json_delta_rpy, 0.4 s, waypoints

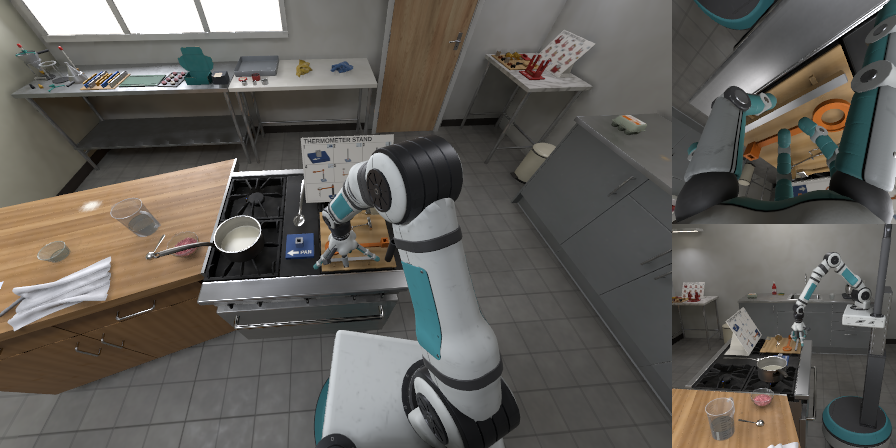R 482 226 112, 3 -14 -99, 98 21 1, 40, tips 0 -28 147, 113 -37 129, 16 22 146, -16 22 146, -113 -37 129. Base. Head 8 52. Camera 16 199 908, 61 8 -79, 14 -99 0

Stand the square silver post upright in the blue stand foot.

{"arm": {"position": {"x": -3.9, "y": -0.4, "z": -4.5}, "rotation": {"roll": 0.0, "pitch": 0.3, "yaw": -0.1}, "index": {"index_x": -0.7, "index_y": 0.2, "index_z": 0.8}, "middle": {"middle_x": 0.4, "middle_y": 0.8, "middle_z": -0.6}, "ring": {"ring_x": -0.9, "ring_y": 0.0, "ring_z": -0.6}, "little": {"little_x": -0.3, "little_y": -0.2, "little_z": -0.3}}, "base": {"forward": 0.0, "left": 0.2, "turn_left": 0.0}, "head": {"pan": -0.2, "tilt": 0.0}}
